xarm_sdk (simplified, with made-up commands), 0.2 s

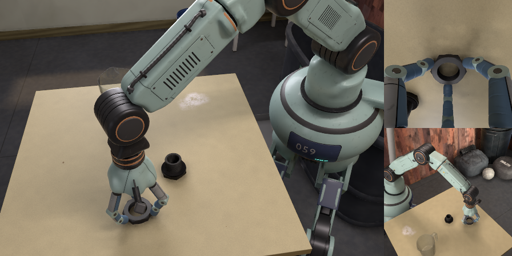R 485 -300 797, 0 0 -100, 21 -98 0, 55, tips 0 -34 146, 32 18 146, -32 18 146. Camera 848 2 1429, -67 -32 -67, -43 90 -1
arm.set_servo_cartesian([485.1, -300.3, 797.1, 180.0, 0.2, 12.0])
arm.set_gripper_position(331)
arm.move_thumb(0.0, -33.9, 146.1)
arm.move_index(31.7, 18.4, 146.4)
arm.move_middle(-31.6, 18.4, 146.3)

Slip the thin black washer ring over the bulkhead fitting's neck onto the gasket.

arm.set_servo_cartesian([482.9, -300.3, 814.1, 180.0, 0.2, 12.0])
arm.set_gripper_position(244)
arm.move_thumb(0.0, -30.5, 145.4)
arm.move_index(29.3, 16.6, 146.3)
arm.move_middle(-29.3, 16.6, 146.3)
